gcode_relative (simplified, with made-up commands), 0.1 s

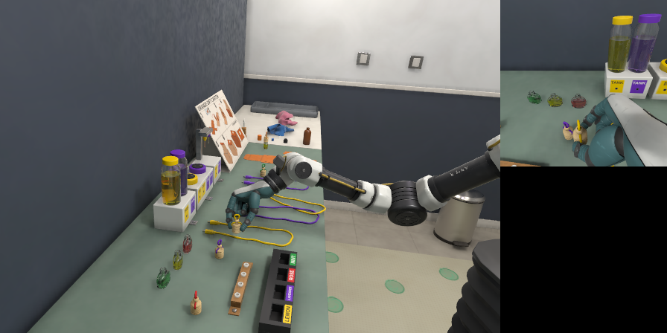R 623 -371 77, 27 58 -77, 91 -42 0, 6, tips 15 34 124, 16 65 125, 6 45 63, -10 42 56, -22 41 51. Base. Camera 688 446 573, -10 -92 -37, -99 9 5

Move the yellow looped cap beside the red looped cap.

G91 G1 X7.7 Y14.0 Z0.1 A0.0 B0.0 C-1.5 S0.0
